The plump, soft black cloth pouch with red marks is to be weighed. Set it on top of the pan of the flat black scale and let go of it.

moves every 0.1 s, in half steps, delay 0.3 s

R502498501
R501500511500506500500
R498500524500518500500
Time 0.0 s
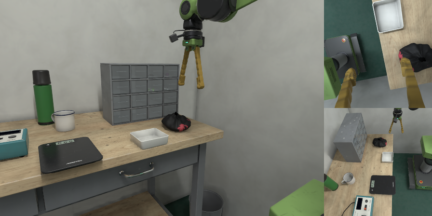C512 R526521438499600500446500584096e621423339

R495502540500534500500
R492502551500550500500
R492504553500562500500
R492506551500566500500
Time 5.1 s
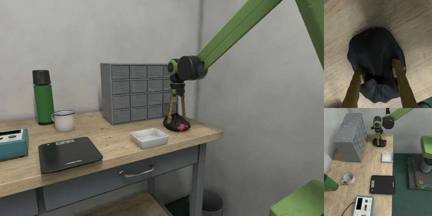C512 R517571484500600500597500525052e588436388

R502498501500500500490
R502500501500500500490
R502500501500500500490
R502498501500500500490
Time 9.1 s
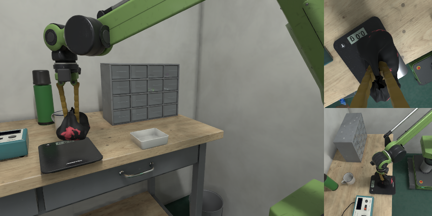C512 R426550402501600500597499525001e556442363

hold
R502498501
R502500501
R504510501
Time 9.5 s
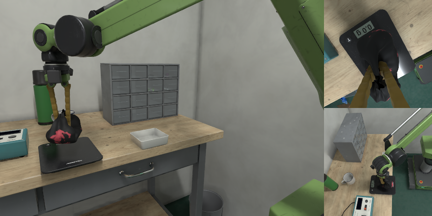C512 R424550400501600500597499525001e555443362

R509524502
R512540502
R513548503
R510546503
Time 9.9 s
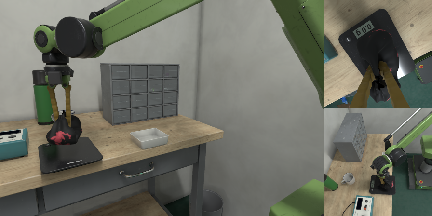C512 R424554400500600500597500525001e554443362

R506538502
R504530501
R503522500
R502512501
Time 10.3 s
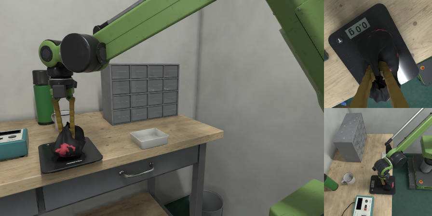C512 R426564400500600500597500525001e553445363

hold
hold
hold
R502498501500500500539
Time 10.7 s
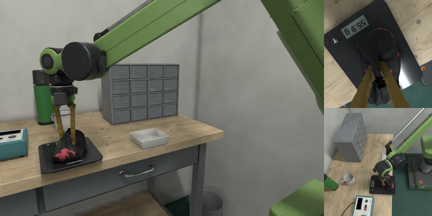C512 R426566400500600500597500525001e551446364

hold
hold
hold
hold
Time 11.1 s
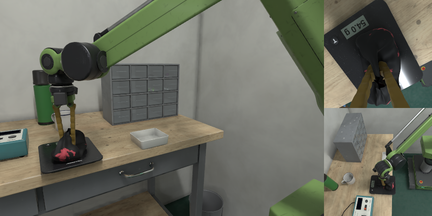C512 R426566400500600500597500525006e551446364

hold
hold
hold
R502492501500500500540
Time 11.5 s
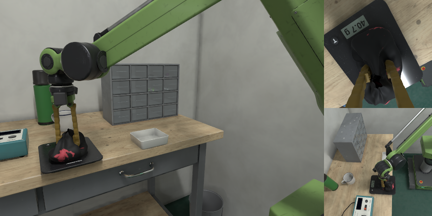C512 R426566400500600500597500525041e551446364

R502478501500500500540
R502462501499500502540
R502450501499500502540
R504434498500500500540
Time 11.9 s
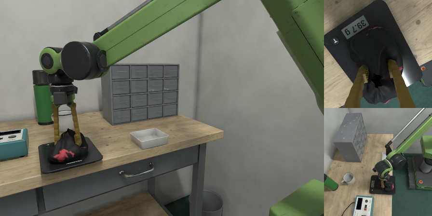C512 R426563400500600500597500525052e552445363

R505414494
R507404485
R509408474
R508426471
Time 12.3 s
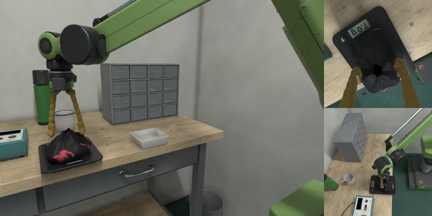C512 R426551399500600500597500525083e557442362

R509446476
R507468485
R504486493
hold
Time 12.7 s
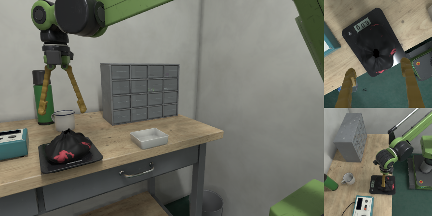C512 R428535394500600500597500525096e563438358

hold
hold
hold
hold
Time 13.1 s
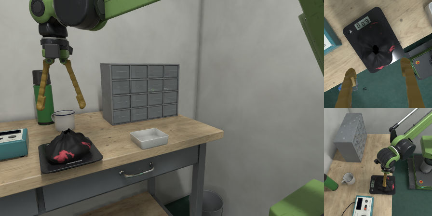C512 R428534393500600500597500525096e563437358

hold
hold
hold
hold
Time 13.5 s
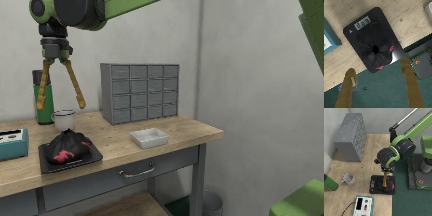C512 R428534393500600500597500525096e563438358

hold
hold
hold
hold
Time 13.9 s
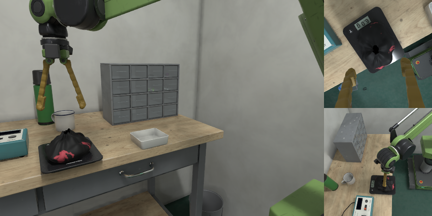C512 R428534393500600500597500525096e563438358

done
